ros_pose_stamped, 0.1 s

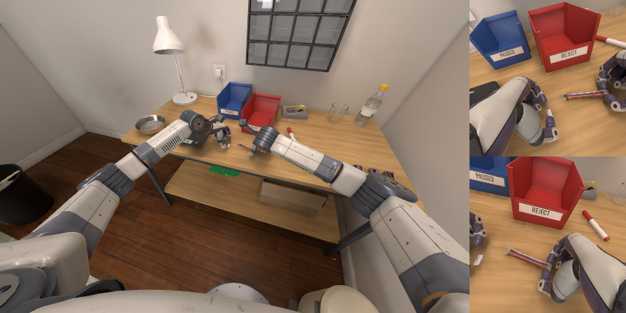R 665 2 746, 15 34 -93, 90 -44 -2, 6, tips 18 31 107, 18 61 109, 6 44 65, -10 42 58, -22 41 53. L 687 125 758, -6 -43 -90, -99 15 0, 16, tips 17 -25 106, 17 -69 108, 6 -43 74, -10 -40 66, -21 -40 59. Head 8 46. Camera 130 12 1248, 69 10 -71, 15 -99 0
right_pose: {position: {x: 0.6646, y: 0.0017, z: 0.7461}, orientation: {x: -0.834, y: -0.518, z: -0.155, w: 0.109}}
right_gripper: {position: 0.0065}
right_thumb: {thumb_x: 0.0181, thumb_y: 0.0312, thumb_z: 0.1069}
right_index: {index_x: 0.0180, index_y: 0.0610, index_z: 0.1085}
right_middle: {middle_x: 0.0064, middle_y: 0.0445, middle_z: 0.0654}
right_ring: {ring_x: -0.0102, ring_y: 0.0423, ring_z: 0.0582}
right_little: {little_x: -0.0217, little_y: 0.0412, little_z: 0.0532}
left_pose: {position: {x: 0.6869, y: 0.1246, z: 0.7582}, orientation: {x: 0.634, y: -0.740, z: 0.147, w: 0.169}}
left_gripper: {position: 0.0157}
left_thumb: {thumb_x: 0.0169, thumb_y: -0.0253, thumb_z: 0.1061}
left_index: {index_x: 0.0172, index_y: -0.0689, index_z: 0.1077}
left_middle: {middle_x: 0.0057, middle_y: -0.0431, middle_z: 0.0742}
left_ring: {ring_x: -0.0100, ring_y: -0.0402, ring_z: 0.0660}
left_little: {little_x: -0.0212, little_y: -0.0396, little_z: 0.0591}
head: {pan: 0.147, tilt: 0.796}

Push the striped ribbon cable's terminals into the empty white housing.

right_pose: {position: {x: 0.6650, y: 0.0023, z: 0.7454}, orientation: {x: -0.834, y: -0.518, z: -0.156, w: 0.110}}
right_gripper: {position: 0.0000}
right_thumb: {thumb_x: 0.0177, thumb_y: 0.0342, thumb_z: 0.1050}
right_index: {index_x: 0.0189, index_y: 0.0560, index_z: 0.1063}
right_middle: {middle_x: 0.0064, middle_y: 0.0445, middle_z: 0.0662}
right_ring: {ring_x: -0.0105, ring_y: 0.0428, ring_z: 0.0572}
right_little: {little_x: -0.0213, little_y: 0.0412, little_z: 0.0534}
left_pose: {position: {x: 0.6869, y: 0.1243, z: 0.7583}, orientation: {x: 0.634, y: -0.741, z: 0.147, w: 0.169}}
left_gripper: {position: 0.0160}
left_thumb: {thumb_x: 0.0169, thumb_y: -0.0246, thumb_z: 0.1064}
left_index: {index_x: 0.0171, index_y: -0.0691, index_z: 0.1077}
left_middle: {middle_x: 0.0062, middle_y: -0.0426, middle_z: 0.0737}
left_ring: {ring_x: -0.0101, ring_y: -0.0400, ring_z: 0.0654}
left_little: {little_x: -0.0209, little_y: -0.0396, little_z: 0.0593}
